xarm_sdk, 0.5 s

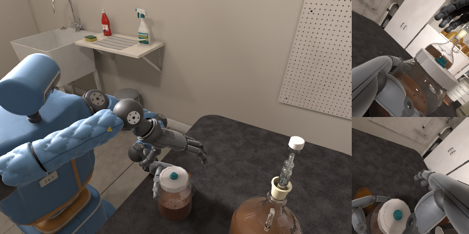R 629 115 220, 1 -1 -100, 72 69 0, 96, tips 16 -37 107, 32 130 106, 6 131 107, -20 130 104. L 626 114 76, 66 -73 -19, -75 -67 -1, 96, tips 17 9 122, 30 -114 118, 6 -110 123, -18 -110 120. Camera 901 -296 722, -44 69 -57, 85 52 -2
right.set_servo_cartesian([629.0, 115.3, 220.2, -179.9, 0.9, 133.9])
right.set_gripper_position(850)
right.move_thumb(16.5, -36.5, 106.8)
right.move_index(31.8, 129.9, 106.2)
right.move_middle(5.6, 130.7, 107.3)
right.move_ring(-20.5, 130.4, 104.0)
left.set_servo_cartesian([625.5, 113.8, 76.0, -178.1, -79.3, -50.0])
left.set_gripper_position(850)
left.move_thumb(17.5, 9.2, 122.2)
left.move_index(29.9, -113.5, 118.4)
left.move_middle(5.6, -110.1, 123.2)
left.move_ring(-18.3, -109.6, 119.6)

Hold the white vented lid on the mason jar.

right.set_servo_cartesian([629.9, 113.8, 204.6, -179.7, 0.4, 134.8])
right.move_thumb(16.5, -30.5, 111.8)
right.move_index(30.8, 121.9, 113.2)
right.move_middle(5.6, 122.7, 114.3)
right.move_ring(-19.5, 122.4, 111.0)
left.set_servo_cartesian([625.6, 113.7, 70.2, -179.5, -78.9, -48.8])
left.set_gripper_position(790)
left.move_thumb(18.8, -13.8, 124.1)
left.move_index(28.9, -93.5, 124.4)
left.move_middle(5.6, -96.6, 125.1)
left.move_ring(-18.2, -102.5, 121.9)
